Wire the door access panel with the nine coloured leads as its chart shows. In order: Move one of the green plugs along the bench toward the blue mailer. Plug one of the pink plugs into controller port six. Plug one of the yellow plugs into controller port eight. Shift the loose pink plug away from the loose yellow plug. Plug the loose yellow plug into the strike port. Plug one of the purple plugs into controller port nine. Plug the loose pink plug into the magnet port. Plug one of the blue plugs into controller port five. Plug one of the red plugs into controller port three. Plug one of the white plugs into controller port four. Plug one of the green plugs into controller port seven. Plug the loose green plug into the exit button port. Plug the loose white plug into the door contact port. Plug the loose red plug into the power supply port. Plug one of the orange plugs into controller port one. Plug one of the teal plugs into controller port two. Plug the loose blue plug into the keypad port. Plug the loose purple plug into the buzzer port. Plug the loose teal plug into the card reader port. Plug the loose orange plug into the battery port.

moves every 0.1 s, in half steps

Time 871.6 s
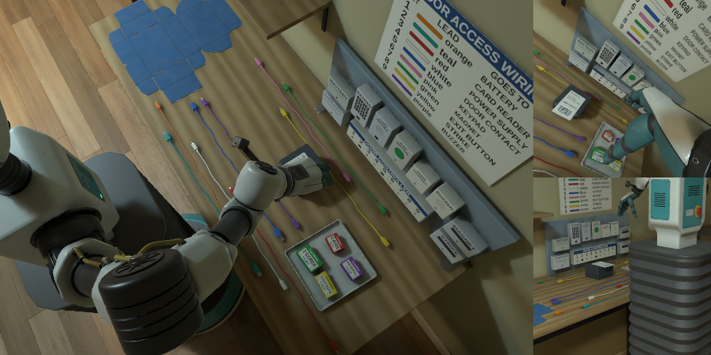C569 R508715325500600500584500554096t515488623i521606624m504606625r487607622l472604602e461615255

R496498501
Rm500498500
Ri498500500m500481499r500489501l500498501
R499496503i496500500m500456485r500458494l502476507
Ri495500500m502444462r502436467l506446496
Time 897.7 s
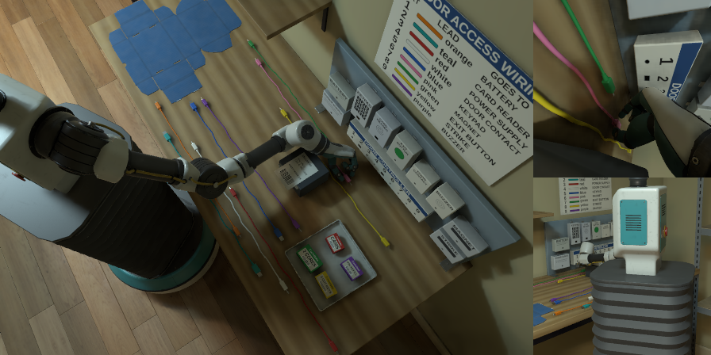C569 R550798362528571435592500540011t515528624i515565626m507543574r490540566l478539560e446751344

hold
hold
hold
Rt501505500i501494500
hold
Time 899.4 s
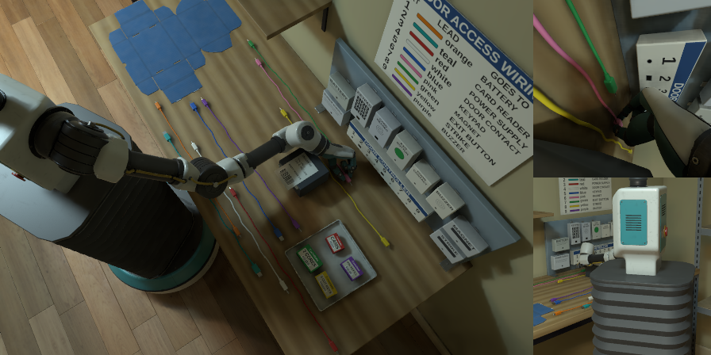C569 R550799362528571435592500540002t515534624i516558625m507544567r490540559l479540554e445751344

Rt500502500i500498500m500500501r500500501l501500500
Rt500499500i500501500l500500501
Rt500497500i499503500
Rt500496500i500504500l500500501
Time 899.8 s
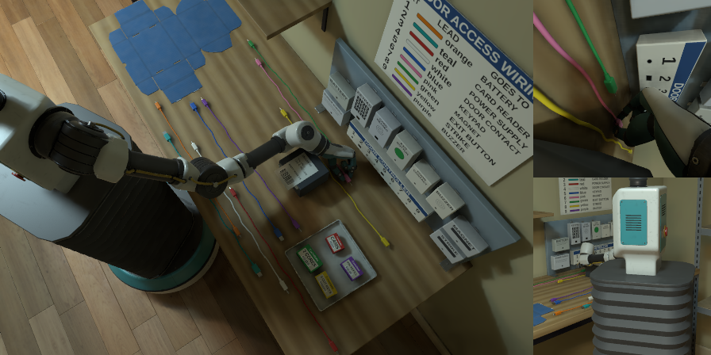C569 R550799362528571435592500540005t515532624i516560626m507544569r490540561l479540555e445751344

Ri500503500
hold
Rt500501500
hold
Ri499501500
hold
Ri499502500
R497498499t500505500i501495500m499500506r500500505l500499505
hold
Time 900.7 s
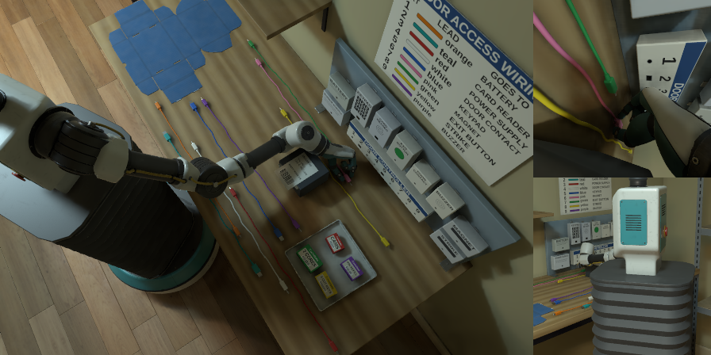C569 R550799362528571435592500540007t515531624i515562626m507543570r490540562l479539556e445751344

Rt500505500i501494500
Rt500505500i501493500
Rt500506498i501492497m500500499l500500499
Rt501512496i502486495m500500497r500500497l501500498
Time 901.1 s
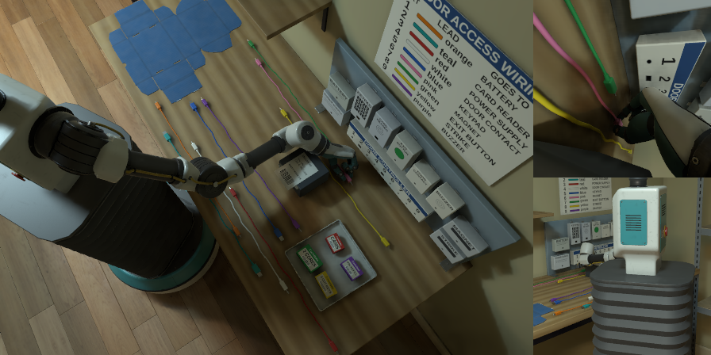C569 R550798362528571435592500540002t515535625i516559627m506544574r490540566l479539560e445751344

Rt502518493i503481492l501500497
Rt502517494i503482493m500500497
R496498500t502517494i504481493m500500497r500500497l501500497
Rm500500497
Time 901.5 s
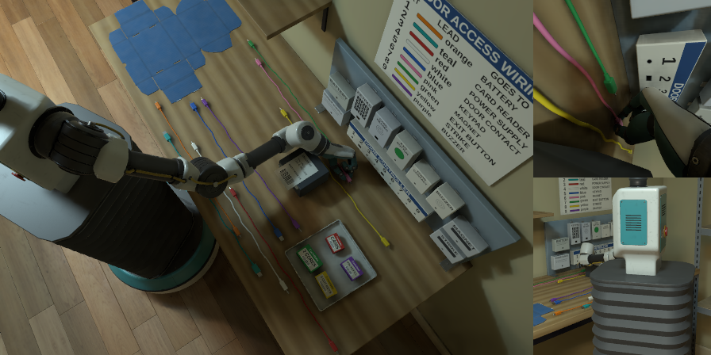C569 R550799362528571435592500540000t515536624i516559626m506544571r491540563l479539557e445751344

Rm500500497r500500497l500500497
hold
Rm500500497r499500497l500500498
hold
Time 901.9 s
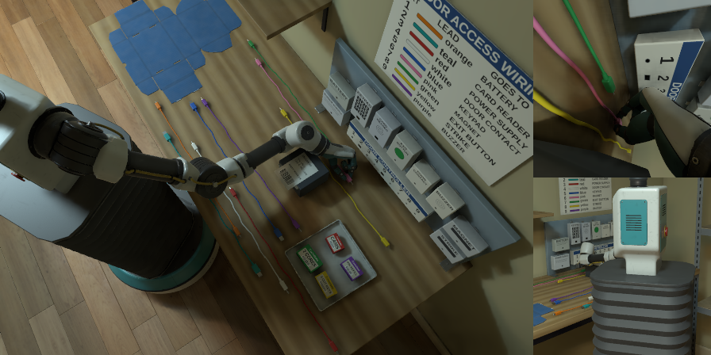C569 R550798362529570435592499540000t515536624i519559626m506544568r491540559l479539554e446751344

R494496502t503516494i500481492m500500497r500501498l500501498
R496480506
R492458514501496502500t504517494m501500497r500501499l500501499
R483438528500488504500t503512496i502487495m500501498r499501499l500501499
